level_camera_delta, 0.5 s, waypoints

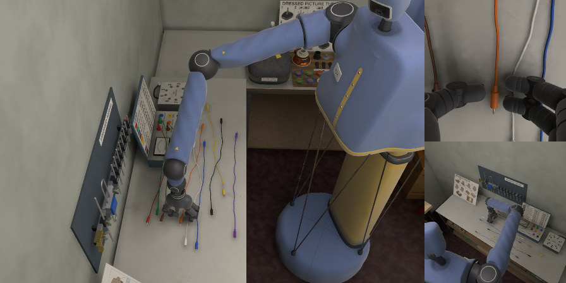R -163 1692 967, 1 100 0, 99 -1 -16, 22, tips 0 -23 159, 15 22 160, -15 22 160. Base. Camera 2503, -1 77 64, 100 2 0

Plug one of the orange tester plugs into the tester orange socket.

R501505499500500500501t500500500i500500500m500501500 B500500500
